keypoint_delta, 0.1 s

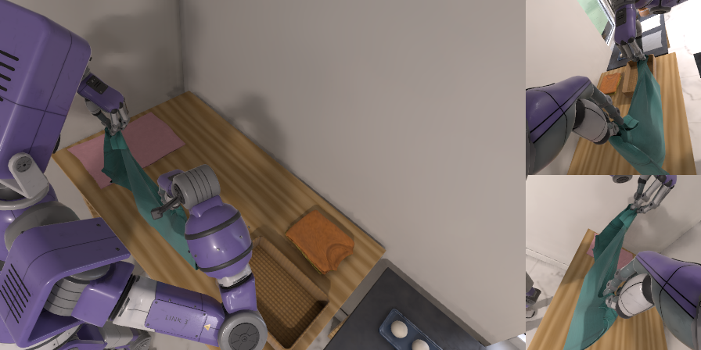R -127 708 452, 0 100 0, -55 0 84, 0, tips 18 48 121, 26 59 126, 5 55 126, -12 49 122. L -307 638 629, 0 100 0, -98 0 21, 0, tips 13 -47 121, 24 -54 125, 3 -58 126, -12 -49 121. Base. Camera 1888, 10 77 63, 99 -13 0

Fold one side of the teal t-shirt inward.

R498510498502500502502500502t502525486i494478490m500489494r500500500 L498511498501499501501499501t507473485i495519491m501514493r500500500 B500500500
